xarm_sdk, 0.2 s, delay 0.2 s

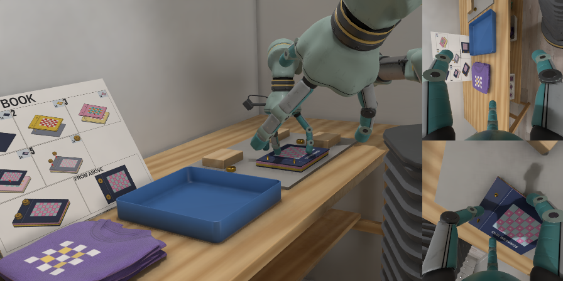R 426 -355 56, 3 16 -99, -41 -90 -16, 95, tips 0 -26 146, 63 36 147, -59 34 147. L 405 289 283, 33 -66 -68, -91 -2 -41, 142, tips 0 82 147, 71 -41 147, -71 -41 147. Base. Camera 441 946 411, 13 -96 -24, -99 -12 -5
right.set_servo_cartesian([426.1, -355.1, 56.0, -170.9, 2.2, -24.5])
right.set_gripper_position(570)
right.move_thumb(0.0, -26.1, 146.3)
right.move_index(62.7, 36.3, 146.5)
right.move_middle(-59.3, 34.1, 146.5)
left.set_servo_cartesian([404.9, 288.9, 283.5, -148.6, -37.3, -108.7])
left.set_gripper_position(850)
left.move_thumb(0.0, 82.0, 146.6)
left.move_index(71.1, -41.1, 146.5)
left.move_middle(-71.1, -41.1, 146.5)
base.move(0.0, 0.0, 0.0)

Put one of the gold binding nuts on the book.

right.set_servo_cartesian([459.1, -345.1, 65.1, -172.8, 0.1, -10.9])
right.set_gripper_position(517)
right.move_thumb(0.0, -26.2, 146.7)
right.move_index(67.7, 39.1, 146.1)
right.move_middle(-41.5, 24.0, 146.3)
left.set_servo_cartesian([405.1, 289.0, 283.3, -148.5, -37.3, -108.8])
base.move(0.1, 0.0, 0.0)
